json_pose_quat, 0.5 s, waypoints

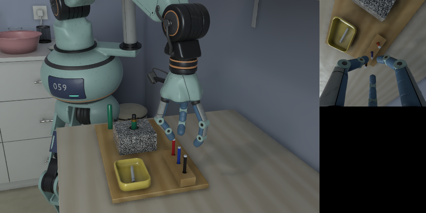R 468 489 109, 0 0 -100, -48 88 0, 43, tips 0 -20 147, 17 10 147, -43 25 147. Base. Camera 1126 563 446, -91 -17 -38, -19 98 2
{"arm": {"position": [0.468, 0.489, 0.109], "rotation": [0.002, 0.250, -0.968, -0.001], "gripper": 0.043, "thumb": [0.000, -0.020, 0.147], "index": [0.017, 0.010, 0.147], "middle": [-0.043, 0.025, 0.147]}, "base": [0.000, 0.000, 0.000]}

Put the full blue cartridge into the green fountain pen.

{"arm": {"gripper": 0.028, "index": [0.017, 0.010, 0.146], "middle": [-0.023, 0.013, 0.147]}}
